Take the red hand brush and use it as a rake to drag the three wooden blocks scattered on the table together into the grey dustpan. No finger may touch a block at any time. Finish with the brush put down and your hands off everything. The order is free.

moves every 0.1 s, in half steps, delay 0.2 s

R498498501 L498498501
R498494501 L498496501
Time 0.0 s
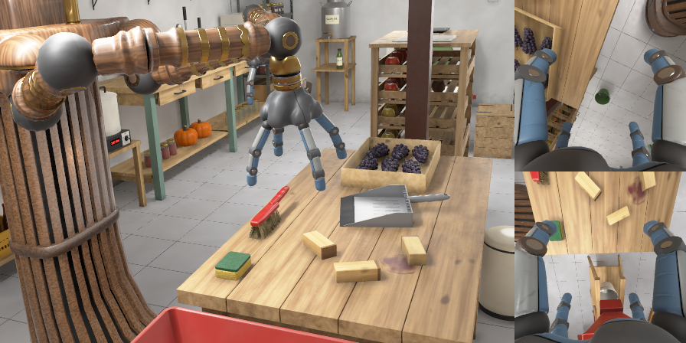C519 R518598548509599510536507407195t500390679i609500679m500609679r391500679e411531512 L508599776518598500429513431195t500610679i610500679m500390679r390500679e504541675

R498486501e507492502 L498486501e498492494
R496472501e507478502 L498472501e498476494
R496458501e507468502 L496460501e499466496
R496450501e507464504 L496452501e499462496
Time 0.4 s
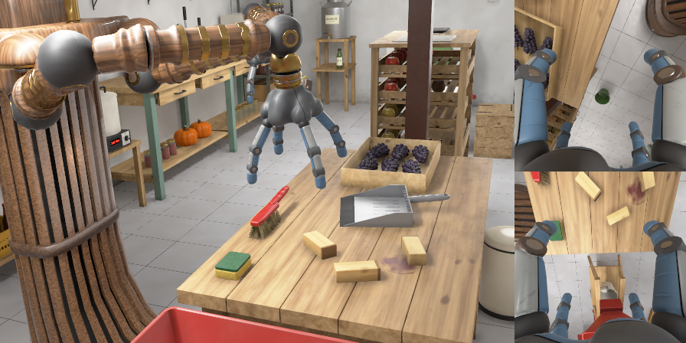C519 R518595548509599511536507407195t500390679i609500679m500609679r391500679e411528512 L508596776518598500429513431195t500610679i610500679m500390679r390500679e504538675

R498450501e507464504 L496450501e499462496
R498456501e509466503 L498456501e498466494
R498464501e509468502 L498464501e500468494
R498460501e507464502 L498460501e500464494
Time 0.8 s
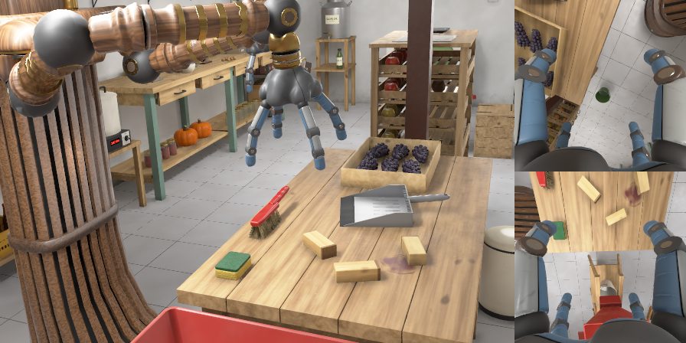C519 R518586548509599511536507407195t500390679i609500679m500609679r391500679e410521512 L508586776518598500429513431195t500610679i610500679m500390679r390500679e504531675

R496456501e507462502 L498456501e499462496
R496456501e507464502 L496456501e498464494
R496462499e507468502 L496462501e500466494
R498460499e509466502 L498460501e498466494
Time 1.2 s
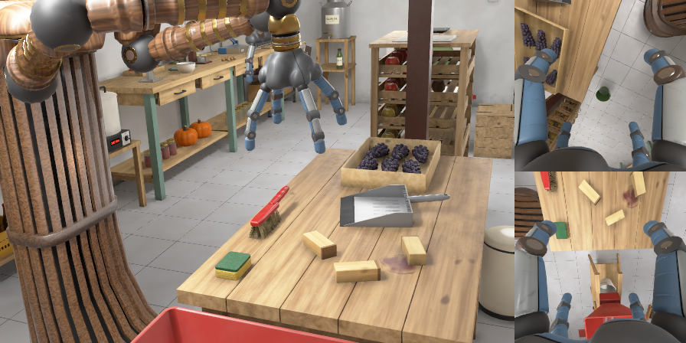C519 R518576548509599511536507407195t500390679i609500679m500609679r391500679e410510512 L508577776518598500429513431195t500610679i610500679m500390679r390500679e504520675

R498460501e509466502 L498460499e500466494
R499456502e509462503 L498456499e498462494
R496458501e507462504 L496458501e499462496
R496460501e507466502 L497462503e499466496
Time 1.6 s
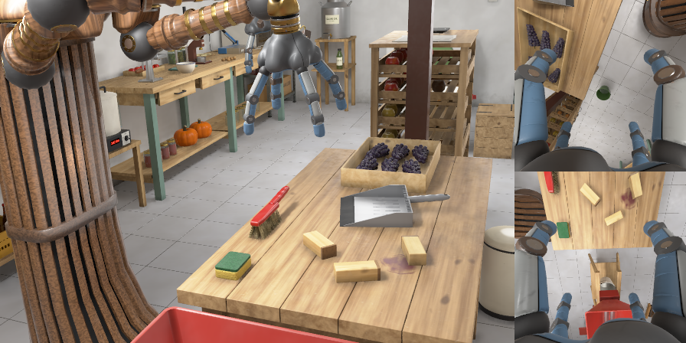C519 R518567548509599511536507407195t500390679i609500679m500609679r391500679e411501512 L508568776518598500429513431195t500610679i610500679m500390679r390500679e504511675

R496468501e509470502 L496470501e501470496
R498478501e509480502 L498480501e500480494
hold
hold
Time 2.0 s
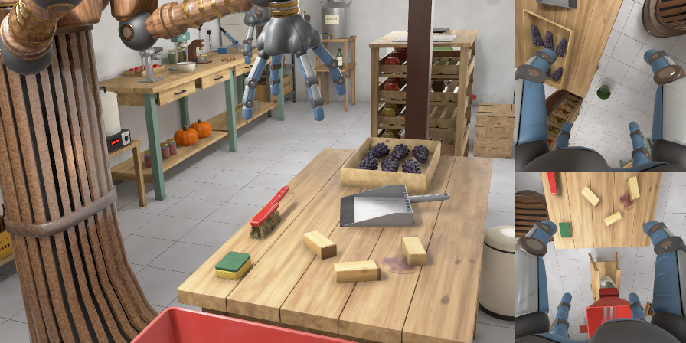C519 R518561548509599510536507407195t500390679i609500679m500609679r391500679e411494512 L508561776518598500429513431195t500610679i610500679m500390679r390500679e504503675

R498498501
hold
hold
R498508513501490498500t500504500i496500500m500496500r504500500 L498498499
